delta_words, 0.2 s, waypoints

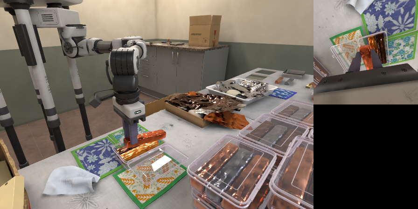R -84 303 451, 0 100 1, -57 -1 82, 29. Camera 1155, -1 40 92, 100 2 0

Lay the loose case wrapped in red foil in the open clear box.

R left 5 down 1 near 6 ccw 2 close 3
